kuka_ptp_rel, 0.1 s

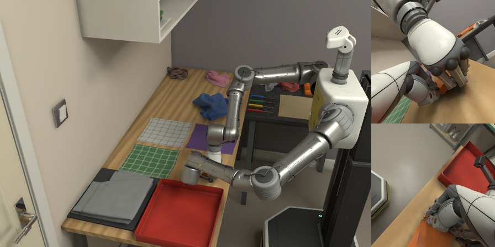R joints 93 8 -99 80 96 -52 -2, 561 168 27, 0 -42 -91, 0 91 -42, 0, tips 17 38 134, 25 51 135, 6 51 135, -11 52 131. L joints 50 51 -53 79 133 -58 -80, 645 168 27, 0 -45 -89, 0 89 -45, 0, tips 17 -40 134, 25 -54 136, 7 -54 135, -11 -52 131. Torso joints 683. Base. Camera 493 1594 1195, 13 -84 -53, -99 -15 0

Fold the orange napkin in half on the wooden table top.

R: PTP_REL {A1 0.06, A2 0.06, A3 0.08, A4 0.03, A5 0.05, A6 -0.08, A7 -0.03}
R: SET_thumb({thumb_x -2.0, thumb_y -14.0, thumb_z 4.5})
R: SET_index({index_x 2.6, index_y 13.8, index_z 3.4})
R: SET_middle({middle_x 0.5, middle_y 10.6, middle_z 2.0})
R: SET_ring({ring_x 0.0, ring_y 9.1, ring_z 1.0})
L: PTP_REL {A1 0.05, A2 0.06, A3 0.02, A4 0.10, A5 -0.01, A6 0.01, A7 0.11}
L: SET_thumb({thumb_x -2.0, thumb_y 15.5, thumb_z 5.0})
L: SET_index({index_x 2.5, index_y -15.5, index_z 4.5})
L: SET_middle({middle_x 0.5, middle_y -10.5, middle_z 2.0})
L: SET_ring({ring_x 0.0, ring_y -9.1, ring_z 1.0})
